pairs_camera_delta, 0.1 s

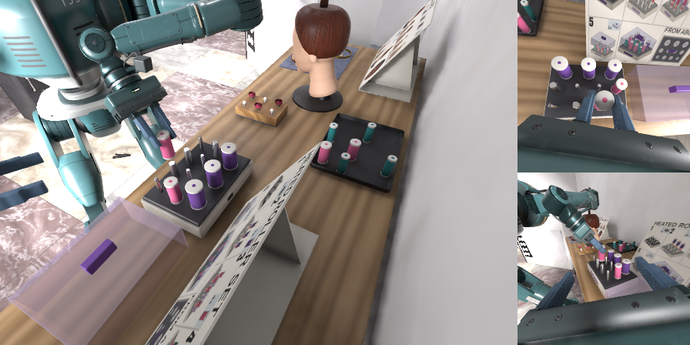R -382 0 459, 79 -38 47, 60 42 -68, 110. L -208 -75 588, 49 82 29, -64 56 -52, 29. Base. Camera 550, 0 -69 -73

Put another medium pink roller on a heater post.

R: position x=+0 y=+0 z=+0 | L: position x=+1 y=+2 z=+2 grip=-9 | base forward=+0 left=+0 turn_left=+0.0
